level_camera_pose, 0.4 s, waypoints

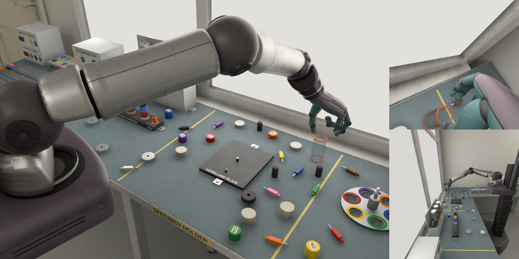R 357 560 832, 0 100 0, 99 0 -11, 47, tips 15 15 124, 23 78 125, 6 78 125, -10 40 66, -21 39 59. Base. Camera 665, -2 55 84, 100 4 0
R589640458500600500599500489047t500500500i500500500m500500500r500500500l500500500 B500500500

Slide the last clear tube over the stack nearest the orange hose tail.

R587648458500600500599500489047r500499500
